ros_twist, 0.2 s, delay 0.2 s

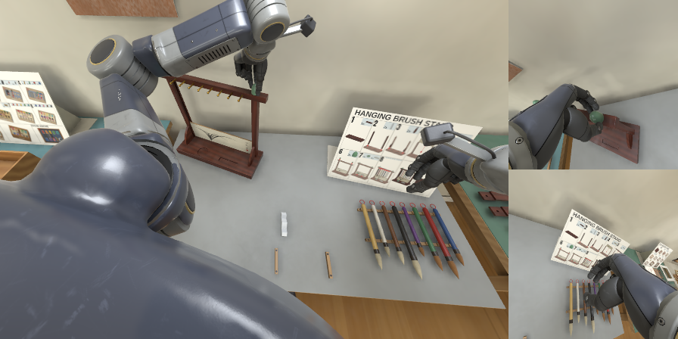R 443 -160 340, -1 0 -100, 100 0 -1, 28, tips 15 25 125, 24 68 126, 6 68 126, -10 40 66, -22 39 60. L 508 308 371, 1 0 -100, -64 -77 -1, 25, tips 15 -27 124, 24 -66 125, 7 -66 125, -10 -40 66, -21 -39 59. Base. Head 34 57. Camera 93 38 675, 45 30 -84, 55 -83 0

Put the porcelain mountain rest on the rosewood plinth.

right_twist: {linear: {x: -0.002, y: 0.002, z: 0.001}, angular: {x: 0.00, y: 0.00, z: 0.00}}
right_gripper: {position: 0.028}
right_thumb: {thumb_x: 0.000, thumb_y: 0.000, thumb_z: 0.000}
right_index: {index_x: 0.000, index_y: 0.000, index_z: 0.000}
right_middle: {middle_x: 0.000, middle_y: 0.000, middle_z: 0.000}
right_ring: {ring_x: 0.000, ring_y: 0.000, ring_z: 0.000}
right_little: {little_x: 0.000, little_y: 0.000, little_z: 0.000}
left_twist: {linear: {x: -0.003, y: 0.001, z: 0.001}, angular: {x: -0.01, y: 0.00, z: 0.02}}
left_gripper: {position: 0.021}
left_thumb: {thumb_x: 0.001, thumb_y: 0.006, thumb_z: 0.001}
left_index: {index_x: 0.000, index_y: 0.007, index_z: 0.000}
left_middle: {middle_x: 0.000, middle_y: -0.016, middle_z: 0.001}
left_ring: {ring_x: 0.000, ring_y: 0.000, ring_z: 0.000}
left_little: {little_x: 0.000, little_y: 0.000, little_z: 0.000}
cmd_vel: {linear: {x: 0.000, y: 0.000}, angular: {z: 0.00}}
head: {pan: 0.00, tilt: 0.00}
